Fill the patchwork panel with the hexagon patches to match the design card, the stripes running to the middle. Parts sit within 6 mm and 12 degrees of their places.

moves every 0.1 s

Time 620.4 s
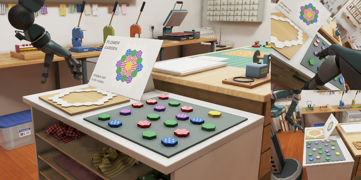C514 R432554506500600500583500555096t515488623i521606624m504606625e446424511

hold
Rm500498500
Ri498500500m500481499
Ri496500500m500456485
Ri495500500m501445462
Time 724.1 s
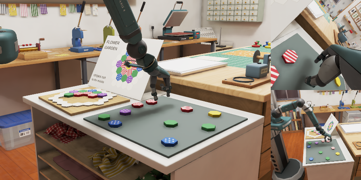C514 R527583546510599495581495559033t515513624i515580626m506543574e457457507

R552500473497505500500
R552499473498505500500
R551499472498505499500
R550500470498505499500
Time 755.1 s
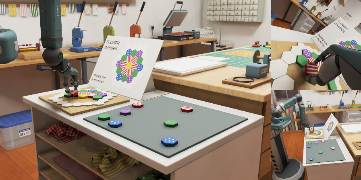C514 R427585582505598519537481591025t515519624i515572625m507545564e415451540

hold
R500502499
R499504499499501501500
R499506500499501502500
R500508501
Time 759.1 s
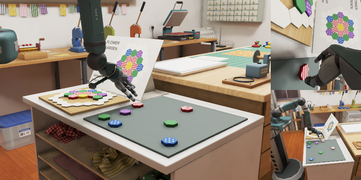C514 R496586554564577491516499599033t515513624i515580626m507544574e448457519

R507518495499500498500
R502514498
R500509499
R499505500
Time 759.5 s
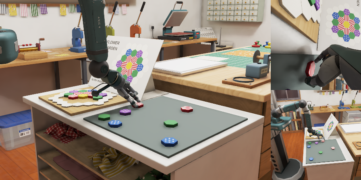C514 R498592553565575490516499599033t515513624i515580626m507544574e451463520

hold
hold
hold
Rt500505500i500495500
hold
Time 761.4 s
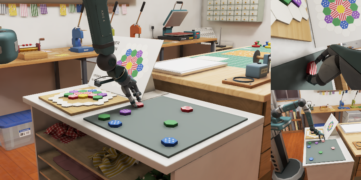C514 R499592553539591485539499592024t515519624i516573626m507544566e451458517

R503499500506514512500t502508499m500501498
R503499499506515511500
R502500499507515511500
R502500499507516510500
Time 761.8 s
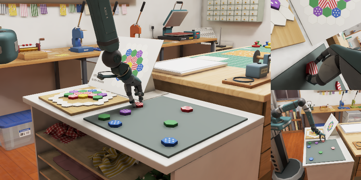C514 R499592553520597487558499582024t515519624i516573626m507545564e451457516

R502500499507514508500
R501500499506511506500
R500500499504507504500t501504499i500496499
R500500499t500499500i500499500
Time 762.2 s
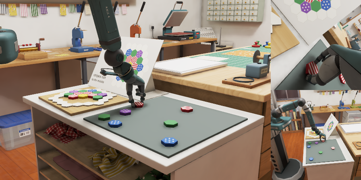C514 R499592553509599493571499571024t515519624i515573626m507545564e452457515

R500500499501501500500t500498500i500502500
R500500499502501499500t500496500i500504500
Rt501505500i500494499m499499510
R500500500501500499500t501509499i501490498m500499507
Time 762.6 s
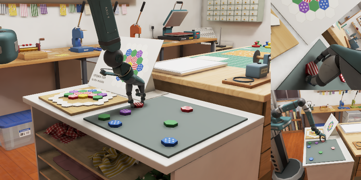C514 R499592553509599495572497570027t515517624i515575626m507544567e452457515

Rm500500502
Rm500500497
R500497500i500493499m500500497
R500493500m500500497
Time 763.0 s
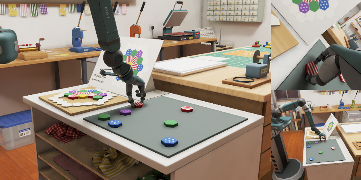C514 R499592553510599495572496570024t515519624i516572625m506544569e452457515

R499487500m500500497
R498481501500499500500
R491480505500498499500
R481485511501496499500
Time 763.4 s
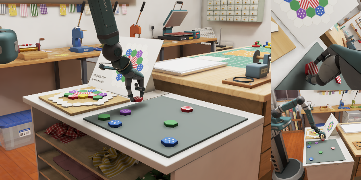C514 R498584553511599495571496571024t515519624i515573625m506544565e449451514

R469492516502494498500
R459498521502492498500
R451500523503490498500
R447500524503489497500
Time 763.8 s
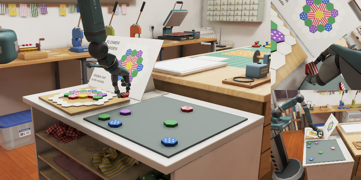C514 R485582560513599499563492577024t515519624i515573625m506544565e442447520

R446500523503488497500
R445501523504488498500
R446501521504489498500
R447501518504489498500
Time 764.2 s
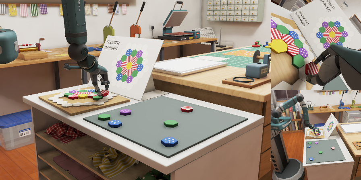C514 R460582570517598507547485587024t515519624i515573625m506544565e432447529

R454502515503490499500
R465505511503492499500
R478506507502495500500
R489506504t499507499m500501499
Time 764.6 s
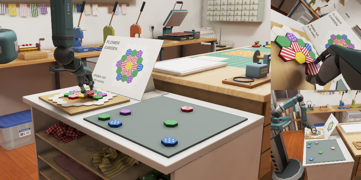C514 R445584574518597513537481591024t515519624i515573625m506544565e425450534

R495504502
hold
hold
hold
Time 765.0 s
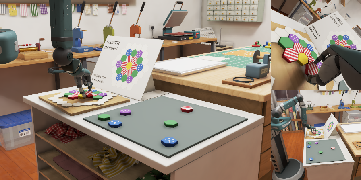C514 R444585575517598514537481591024t514519624i515573625m506545564e425451535

R501500500500501501500
R501500500500502502500
R500501500500502503500
R500503500500502502500
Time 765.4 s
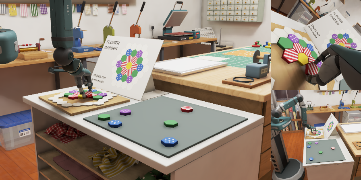C514 R444585575515598513539482590024t514519624i515573625m506545564e425451535

R500506500500501501500
R501508501
R501508502
R501505502
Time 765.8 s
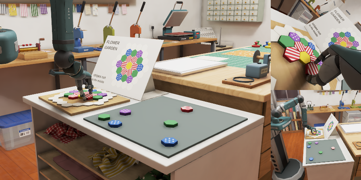C514 R444589575514598513540482590024t514519624i515573625m506545564e426453536

R501502501
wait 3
Rt500504500i500496500
Rt500501500i500499500
Rt500498500i500502500
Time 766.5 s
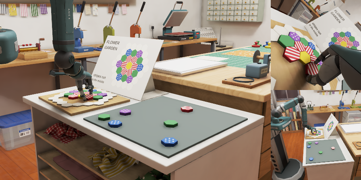C514 R444589575514598513540482590026t514518625i515574626m506545564e426454536

Rt500496500i500504500
Rt500494500i500506500m500499502
Rt501496500m500499505
Rm500499507
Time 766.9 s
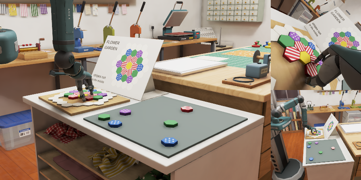C514 R444589575514598513540482590033t514513625i515579626m506544568e426454536

Rt501500500m500500506
Rm500500504
R500499500m500500503
R500495500
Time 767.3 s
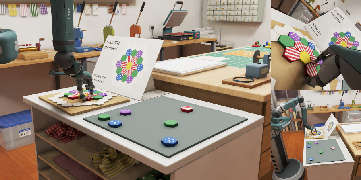C514 R444589575514598513540482590033t515513625i515580626m506544574e426454536

R500488500
R501485497500501500500
R504486492499502501500
R510491483499504501500
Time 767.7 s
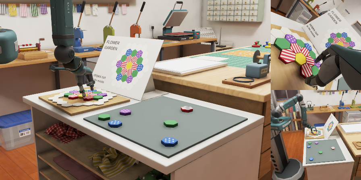C514 R445583573514598512542483589033t515513625i515580626m506544574e425449534

R517496473499507501500
R523499463498509501500
R525500454497511501500
R526500449497512501500
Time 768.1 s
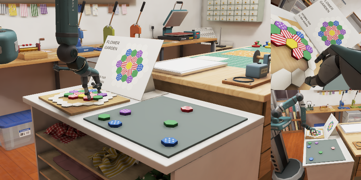C514 R455583557514599507554486583033t515513625i515580626m506544574e433446528

R526500448497513501500
R526500447497514501500
R525500446497514502500
R524500445497514502500
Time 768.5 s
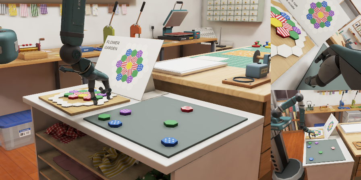C514 R465582536512599501570491571033t515513625i515580626m506544574e443445517

R523500445497515502500
R522500444497515502500
R521500443497515502500
R519502447497515503500
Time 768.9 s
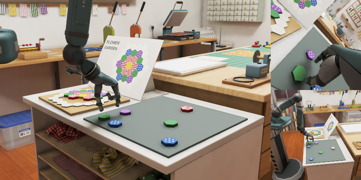C514 R474583513508600495584496554033t515513625i515580626m506544574e453443502

R517505453498513503500
R513510464498510502500
R509516476498506501500
R505518487499503500500
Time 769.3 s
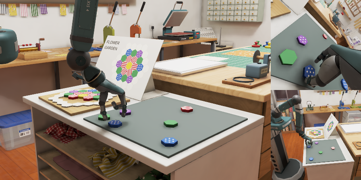C514 R478588501505600492590499543033t515513625i515580626m506544574e459446492

R502516494
R500511498
R500506499
hold
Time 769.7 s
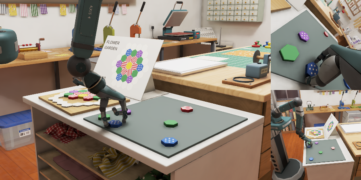C514 R478592500505600492590499543033t515513625i515580626m506544574e462452492

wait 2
Rt500505500i500495500
hold
Rt500505500i500494500
Rt500504500i500494500
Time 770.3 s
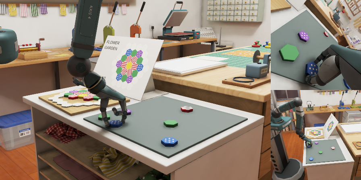C514 R478592500505600492590499543026t515518625i515575626m506544574e462452492

Rt500504500i500494500
Rt500502499i501497499
Rt500506499i501494499m500500498
Ri501493499m500500497
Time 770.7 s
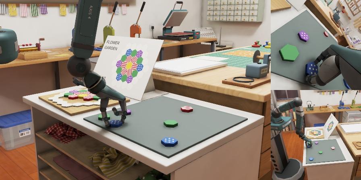C514 R478592500505600492590499543025t515518624i515573625m506544574e462452492

R500500499501502501500t501507499m500500497
R501500499503505502500t501508499i501493499m500500497
R501500499506509502500m500500497
R501500498509513502500m500500497
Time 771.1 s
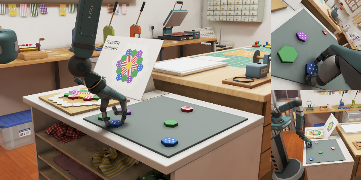C514 R479592500502600496593499536024t515519624i515572626m506544570e462452491

R500500498509514503500
R500500498508512502500m500500497
R500500498506508501500t500504500i500496500m500500499
R500500499503504501500t500499500i500499500m500500501
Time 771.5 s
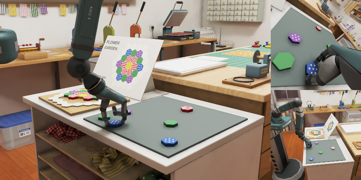C514 R479592499500600507598499520024t515519624i515573626m506544567e463452490

Rt500498500i500502500
R500500500500500500500t500497500i500503500
hold
Ri500503500m500500501
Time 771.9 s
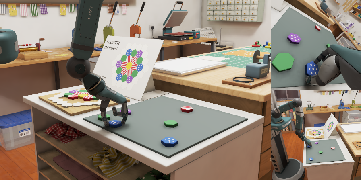C514 R478592499499600508598499519029t515516625i515576626m506544568e463452490

Rt500501500m500500503
Rt500501500m500500504
Rm500500504
R500499500i500499500m500500503
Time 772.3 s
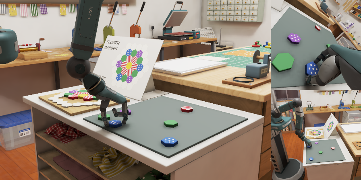C514 R478592499499600508598499519029t515517625i515578626m506544573e463452490

Rt500505500i500493500
hold
Rt500505500i500493500
Ri500495499
